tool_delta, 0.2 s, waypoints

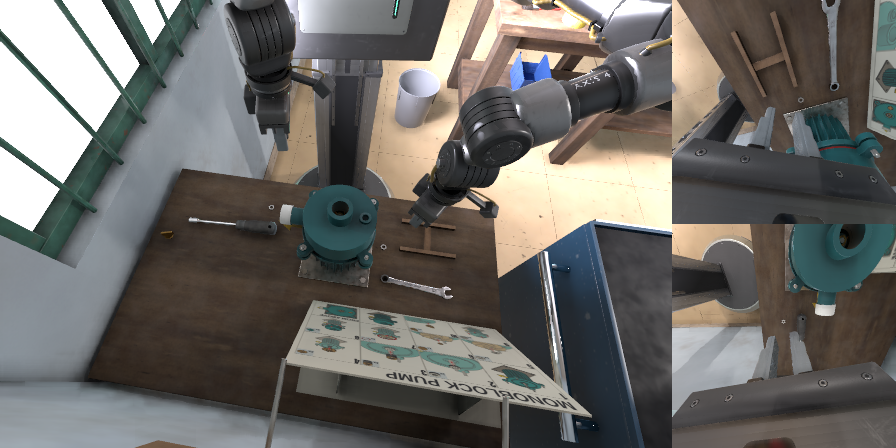R -94 471 413, 0 100 -1, 6 -1 -100, 18. L 190 608 323, -9 99 9, -66 0 -75, 26. Base. Camera 758, 1 89 45, 100 -1 0

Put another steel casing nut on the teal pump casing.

R462489488501500506500 L490529549495491469500 B500500500
